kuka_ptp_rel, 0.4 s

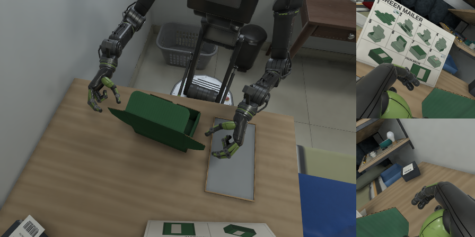R joints 21 32 -14 96 32 -38 78, 627 -237 172, 55 72 -43, 79 -61 0, 57, tips 15 11 124, 23 82 126, 6 83 125, -10 41 66, -22 39 60. L joints 21 20 -14 100 18 -44 82, 624 163 173, 56 -72 -42, -79 -61 0, 57, tips 15 -11 124, 24 -83 125, 7 -83 125, -10 -40 66, -21 -39 59. Torso joints 434. Base. Camera 885 134 798, -43 -16 -89, -38 92 2

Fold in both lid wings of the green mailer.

R: PTP_REL {A1 -0.21, A2 0.06, A3 0.14, A4 0.36, A5 -0.07, A6 -0.14, A7 0.11}
R: GRIP(56.6)
L: PTP_REL {A1 0.01, A2 0.11, A3 0.01, A4 -0.27, A5 0.19, A6 0.29, A7 -0.12}
L: GRIP(57.2)
